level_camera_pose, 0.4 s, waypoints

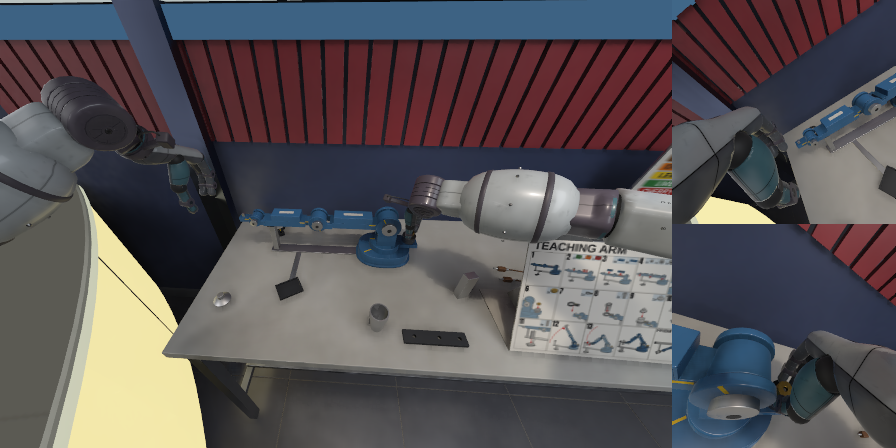R 260 517 599, 0 100 3, 44 -3 90, 21, tips 21 38 152, 30 80 154, 5 79 154. L -350 309 492, 1 100 0, -5 0 -100, 59, tips 22 -18 153, 30 -97 155, 6 -97 155. Base. Head 3 39. Camera 1482, 0 63 78, 100 0 0
R565629400500600503544497590021t500500500i500500500m500500500 L413577373501600500495500400059t500500500i500500500m500500500 B500500500 E500500

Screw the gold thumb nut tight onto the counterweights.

R565629400500600503527497596022t499500500i500501500m500501500 Lt500501500m500501500
